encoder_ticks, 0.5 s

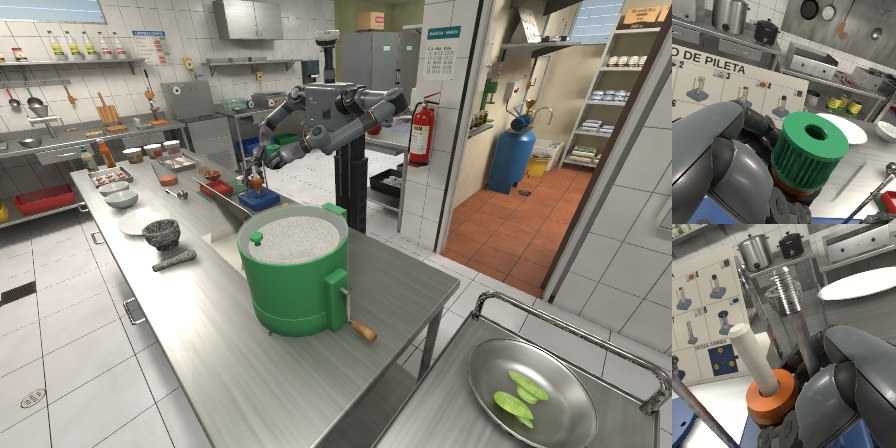R joints 30 51 -66 100 -19 -20 145, 582 -26 111, 18 81 -56, 98 -22 1, 49, tips 16 13 124, 26 79 125, 6 78 125, -13 41 59. L joints 45 94 -69 119 22 -1 129, 586 200 274, 15 -80 -58, -98 -18 0, 49, tips 17 -13 123, 26 -79 125, 6 -77 125, -14 -43 56. Torso joints 789. Base. Camera 1233 1224 656, -60 -62 -51, -70 71 -3
2388,2629,1298,3188,1835,1821,3698,49,16,13,124,26,79,125,6,78,125,-13,41,59,2556,3116,1260,3402,2299,2033,3518,49,17,-13,123,26,-79,125,6,-77,125,-14,-43,56,789,0,0,2048

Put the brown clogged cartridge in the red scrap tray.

2501,2731,1244,3316,1981,1758,3672,35,19,31,122,26,64,123,6,64,121,-13,43,56,2545,3118,1270,3403,2297,2034,3519,34,18,-34,120,26,-68,123,6,-67,123,-13,-43,56,789,0,0,2048
